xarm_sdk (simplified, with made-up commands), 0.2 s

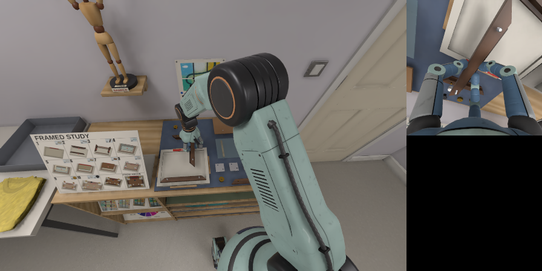R 472 236 85, -1 0 -100, 2 100 0, 21, tips 0 -22 147, 13 10 145, -14 10 145. Base. Camera 44 205 737, 60 -4 -80, -7 -100 0
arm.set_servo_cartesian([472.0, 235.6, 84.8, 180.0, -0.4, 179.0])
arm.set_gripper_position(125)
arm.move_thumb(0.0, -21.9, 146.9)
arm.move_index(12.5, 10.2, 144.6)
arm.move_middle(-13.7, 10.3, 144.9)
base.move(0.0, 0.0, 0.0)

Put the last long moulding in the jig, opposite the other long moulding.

arm.set_servo_cartesian([465.9, 248.1, 84.8, 180.0, -0.4, 199.5])
arm.set_gripper_position(35)
arm.move_thumb(0.0, -15.8, 144.1)
arm.move_index(11.6, 7.1, 143.8)
arm.move_middle(-12.8, 7.0, 143.8)
